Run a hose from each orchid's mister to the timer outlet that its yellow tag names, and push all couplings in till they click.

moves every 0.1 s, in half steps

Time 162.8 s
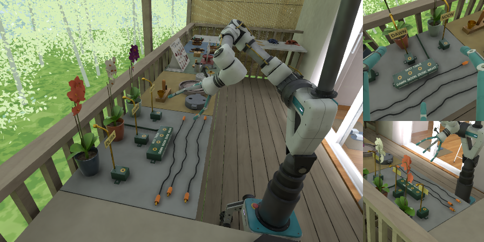C533 R509619476438567540577543546175t500404700i583548700m417548700e571547531

R502498498
R502496498t500506500i495497500m505497500
R502492498t500512500i490494500m510494500
R502490496t500512500i490494500m510494500
Rt500511500i491495500m509495500
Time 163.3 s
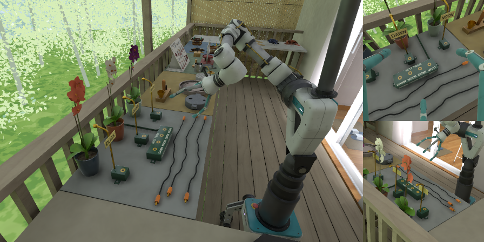C533 R509619476438568540577543546156t500415700i573542700m427542700e571547531

Rt500511500i490495500m510495500
R502498498t500511500i491495500m509495500
Rt500511500i491495500m509495500
Rt500511500i491494500m509494500
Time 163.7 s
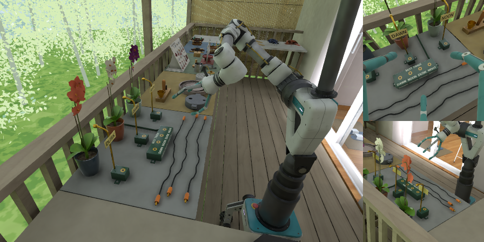C533 R509618476438568540577543546133t500428700i563537700m437537700e571547531

Rt500511500i491494500m509494500
Rt500511500i490494500m510494500
R504496496t500511500i490495500m510495500
Rt500511500i490495500m510495500
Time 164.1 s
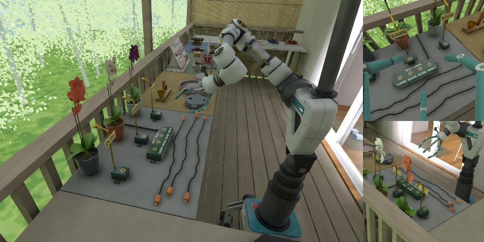C533 R509618476438568540577543546104t500443700i551529700m449529700e571547531

Rt500512500i490494500m510494500
R502496496t500512500i490494500m510494500
Rt500512500i490494500m510494500
Rt500512500i489494500m511494500
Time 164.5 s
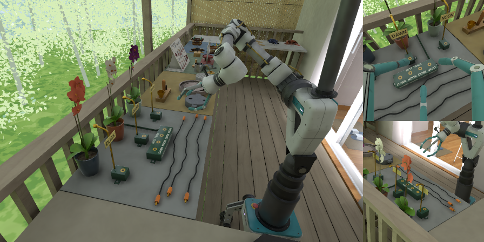C533 R510618476438568540577543546071t500460700i537521700m463521700e571547531

Rt500512500i489494500m511494500
Rt500512500i489494500m511494500 B507502497
Rt500506500i490494500m510494500 B521505490
Rt500504500i495497500m505497500 B536508483
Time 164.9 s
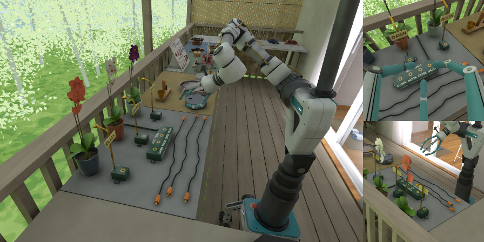C533 R509617476438567540577544546043t500474700i525515700m475515700e568546531

Rt500504499i497498499m503498499 B547510479
Rt500502500i499499500m501499500 B550510478
B545509479
Rt500499500 B533507485
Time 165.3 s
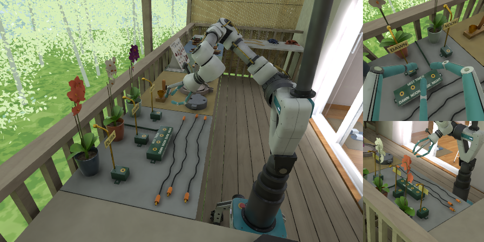C533 R489618483441568545581543541034t500477700i521512700m479512700e555547534

B517503492
hold
hold
hold
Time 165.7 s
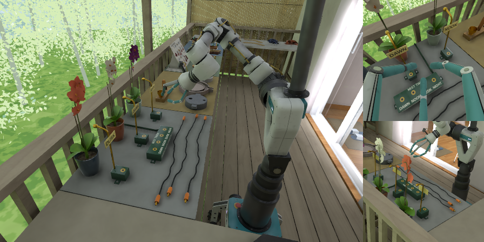C533 R487618486442567545581544539034t500477699i520512700m480512700e552546536

hold
hold
hold
hold
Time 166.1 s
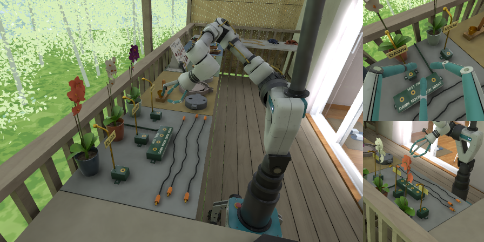C533 R486618486442568545581543539034t500477699i520512700m480512700e552547535

hold
hold
R505506506502502496500
R510516517505502491500
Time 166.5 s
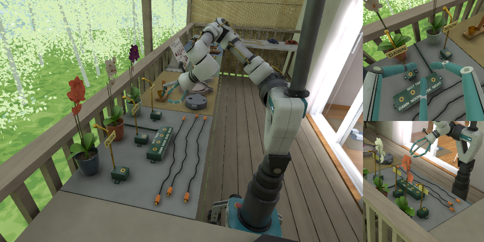C533 R487619486443568546582542539034t500477699i520512700m480512700e552547535

R516536537508506483500
R524552554514508476500
R530570573517512468500
R535582587520514462500
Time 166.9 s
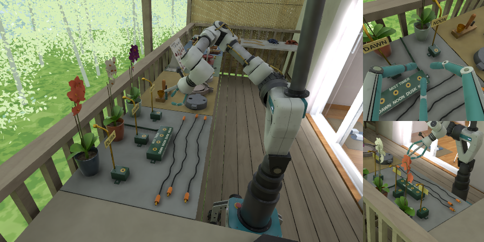C533 R491629497456572554589526538034t500477699i520512700m480512700e551550538

R538590593520516458500e490544523
R538592595521516456500e488544519
R538592595521516456500
R538594595522514457500
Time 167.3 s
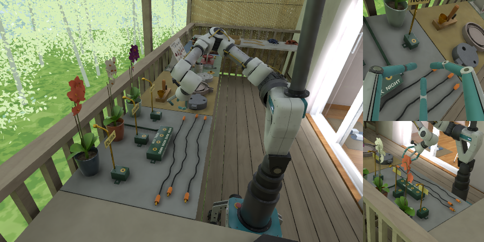C533 R500646515481572566595497530034t500477699i520512700m480512700e549558541

R538594595522514457500
R538594593520514460500
R533592585518514464500
R528588575517512468500
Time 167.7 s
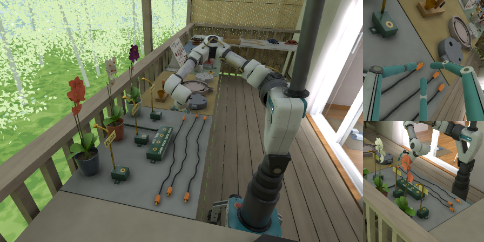C533 R507662532504566575594471520034t500477699i520512700m480512700e546569543

R522584558512508477500
R517580544508504485500e484548500
R511572531505502491500
R506560521
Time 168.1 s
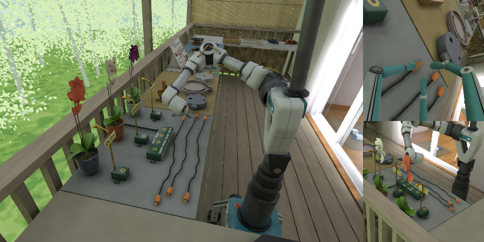C533 R510676541513561578591461515034t500477699i520512700m480512700e542578543

R503544512
R503528508500500500500
R502512504
R502504500
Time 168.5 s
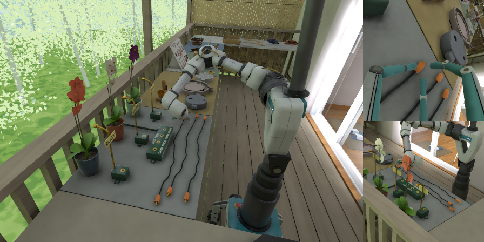C533 R511681542514561578591460515034t500477699i520512700m480512700e541582543

hold
hold
hold
R500504498500502500500t500505500i495497500m505497500
R500512498500504500500
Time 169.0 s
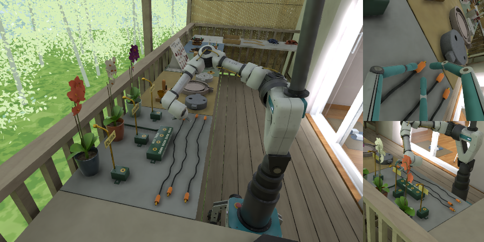C533 R511682542514561578591460515028t500480699i518510700m482510700e541582543

R498524498500506500500t500500501i499499499m501499499
R498530498500508500500t500505499i493496498m507496498
R500530498500508500500t500501500i499500500m501500500
R500522496500508500500t500503500i499500501m501500501
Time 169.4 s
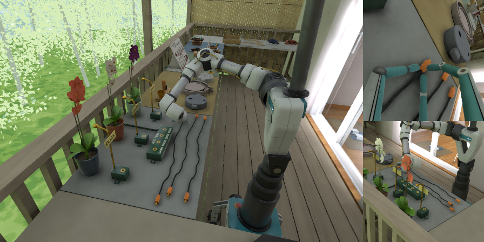C533 R510687542518561577591460510019t500483699i514508699m486508699e539586542

R500514496t500504501i498499501m502499501
R502510498t500505500i496498500m504498500
R502506500t500506500i495497500m505497500
R502504500t500505500i496497500m504497500
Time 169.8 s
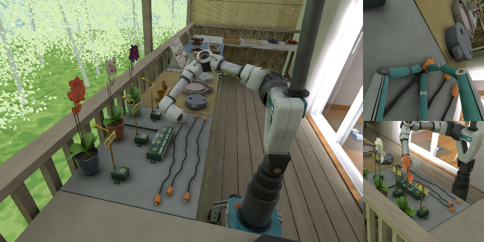C533 R510689542519561577591460509011t500490699i512507700m490506700e539588541

R502504500t500505500i500499500m504497500
Rt500505500i499499499m505497500
Rt500506500
Rt500506499m501498499
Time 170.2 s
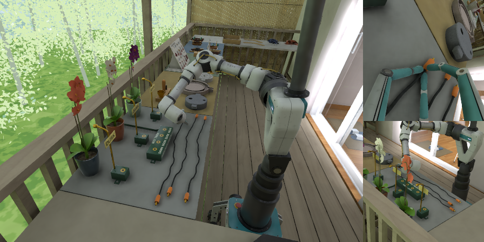C533 R510689542519561577591460509009t500493700i513508700m492507701e538588541

R504500500t500505498i495497498m506495497
R504498500t500509496i489493496m512491495
R504492500
R504486500
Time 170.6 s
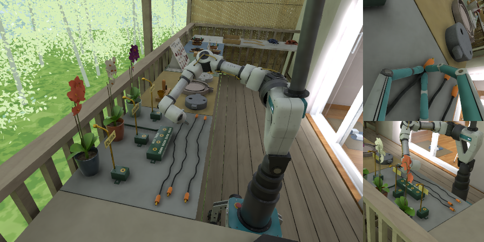C533 R510689542519561577591460509004t500494700i508504698m492507700e539588541

R502476500i492495497
R502468500t500510496i493496498m513490495
R502458498i496497499m512491495
R502452498t500509496i496498499
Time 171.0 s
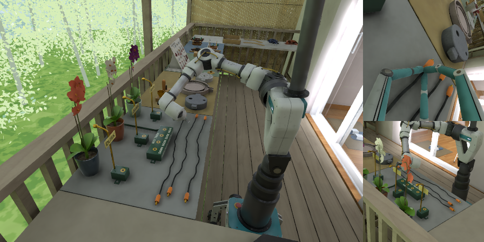C533 R510684542519561577591460509002t500494700i505503697m492507700e540585542

R502444498
R502444498
R502460498
hold
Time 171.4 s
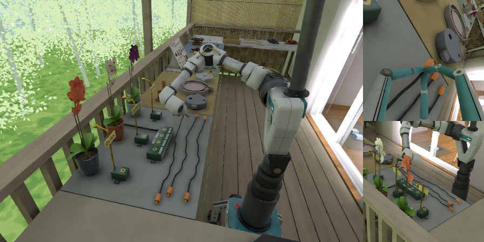C533 R510676542519561577591460509002t500493700i505503697m492506700e542580544

R500492498
hold
hold
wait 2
R497490494498502504500
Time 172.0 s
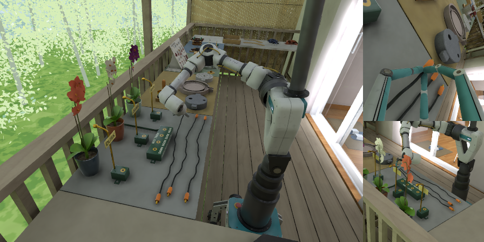C533 R510675542519561577591460509002t500493700i505503697m492506700e542580544

R491478489493506509500
R482458478486512516500
R473442471478516520500
R464424462471522527500e535460522
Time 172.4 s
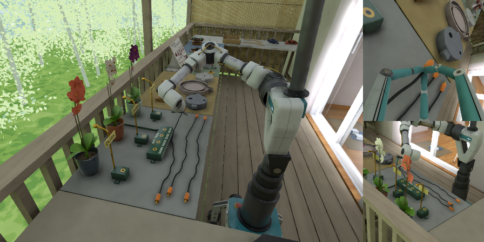C533 R507670539518568571594468506002t500493700i505503697m492506700e545577546

R455414456467526532500
R453408451463528534500
R453410451464530536500
R450420449462530536500
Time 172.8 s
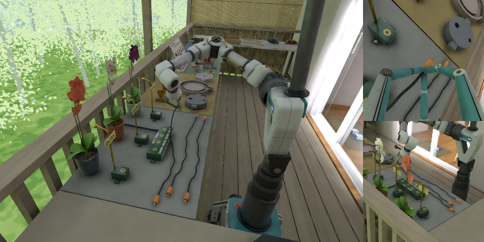C533 R500658531514582555599485497002t500493700i505503697m492506700e552570550

R446434445462530536500
R441456440462530538500
R439472436462530538500
R439486432462532538500
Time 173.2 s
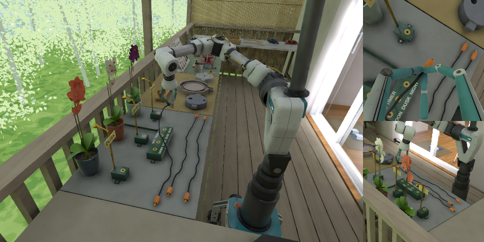C533 R487648519500595530597507477002t500493700i505503697m492506700e556569553

R436492430460532538500
R436496430460532540500e510524517
R436498430458532541500e516524520
R438502430460530540500
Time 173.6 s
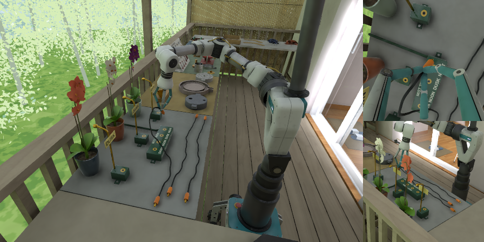C533 R475648506481598508587521455002t500493700i505503697m492506700e557573556

R438508430460530540500t500510496i495498498m513491495
R439520434460530540500t500509497i496498499m512491496
R443530436460530538500
R452538443463528534500t500510496m513491495
